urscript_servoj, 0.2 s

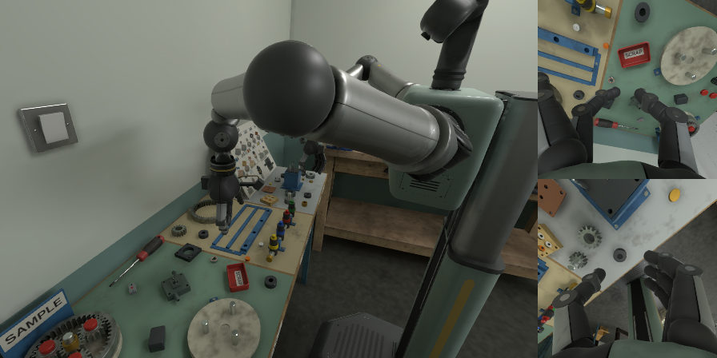R joints 122 42 -128 123 -65 11 -75, 444 -222 122, 0 -1 -100, -48 -87 1, 57, tips 0 -42 145, 23 32 147, 0 32 147, -23 32 147. L joints 128 60 -128 113 -79 15 74, 468 361 172, -1 0 -100, -43 90 1, 20, tips 0 19 145, 23 -102 129, 0 -18 147, -23 -102 129. Torso joints 723. Base. Camera 120 790 553, 43 -80 -42, -88 -48 3
servoj([2.1237, 0.7251, -2.2361, 2.1527, -1.1351, 0.1879, -1.3041]) # right
rq_move(141) # right
set_thumb([0.000, -0.042, 0.145]) # right
set_index([0.023, 0.032, 0.147]) # right
set_middle([0.000, 0.032, 0.147]) # right
set_ring([-0.023, 0.032, 0.147]) # right
servoj([2.2418, 1.0396, -2.2390, 1.9755, -1.3859, 0.2688, 1.2888]) # left
rq_move(215) # left
set_thumb([0.000, 0.019, 0.145]) # left
set_index([0.023, -0.102, 0.129]) # left
set_middle([0.000, -0.018, 0.147]) # left
set_ring([-0.023, -0.102, 0.129]) # left
set_torso([0.723])
set_base([0.000, 0.000, 0.0000])

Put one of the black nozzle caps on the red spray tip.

servoj([2.0256, 0.7109, -2.1972, 2.1472, -1.1271, 0.1096, -1.4464]) # right
rq_move(164) # right
set_thumb([0.000, -0.032, 0.145]) # right
set_index([0.023, 0.030, 0.147]) # right
set_middle([0.000, 0.030, 0.147]) # right
set_ring([-0.023, 0.030, 0.147]) # right
servoj([2.2404, 1.0390, -2.2390, 1.9765, -1.3846, 0.2668, 1.2908]) # left
rq_move(214) # left
set_thumb([0.000, 0.020, 0.145]) # left
set_index([0.023, -0.103, 0.130]) # left
set_base([0.000, 0.000, -0.0003])
